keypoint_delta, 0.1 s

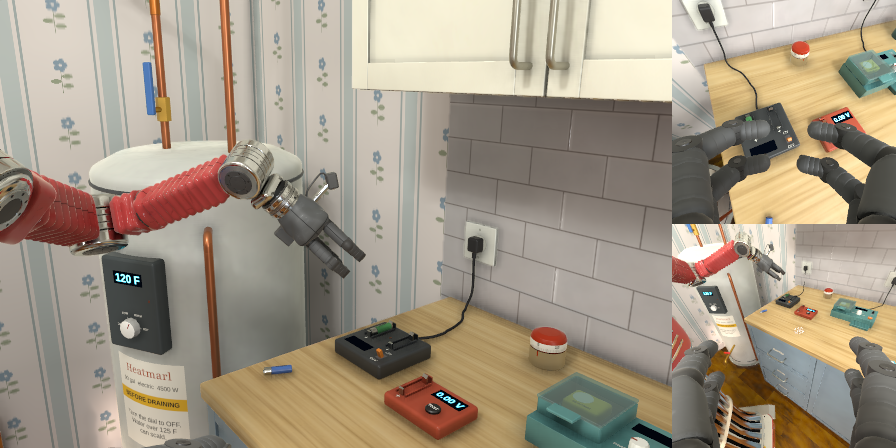R -135 186 235, 23 40 89, 96 3 -27, 126, tips 18 -74 147, 18 74 147, -18 74 147, -18 -74 147. L 26 317 905, 70 70 14, 22 -3 -97, 32, tips 18 28 130, 18 -20 131, -18 -20 131, -18 20 131. Camera 519, 0 27 96, 100 1 0

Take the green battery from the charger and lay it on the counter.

R500500500 L530536521488510531480510509t500495500i500505500m500505500r500495500
